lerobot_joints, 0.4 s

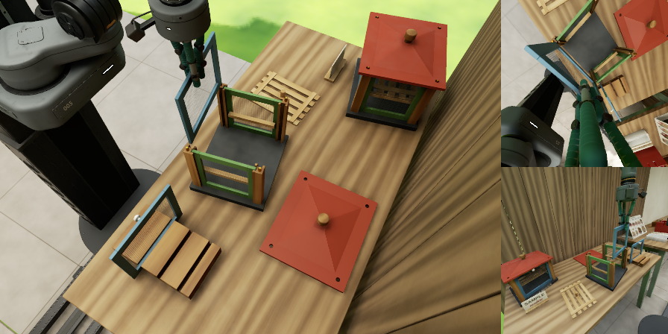R joints -53 48 -3 124 -17 70 -118, 387 156 1114, -1 4 -100, 98 21 0, 13. Torso joints 831. Base. Camera 784 -265 1680, -27 43 -86, 86 51 -1
{"j1.pos": -52.6, "j2.pos": 48.1, "j3.pos": -3.4, "j4.pos": 124.2, "j5.pos": -16.6, "j6.pos": 70.3, "j7.pos": -118.4, "grip.pos": 11, "t1.pos": 831.3, "forward.pos": 0.0, "left.pos": 0.0, "turn_left.pos": 0.0}

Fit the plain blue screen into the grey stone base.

{"j1.pos": -52.5, "j2.pos": 48.5, "j3.pos": -2.2, "j4.pos": 126.2, "j5.pos": -15.1, "j6.pos": 66.3, "j7.pos": -117.9, "grip.pos": 0, "t1.pos": 831.4, "forward.pos": 0.0, "left.pos": 0.1, "turn_left.pos": 0.0}
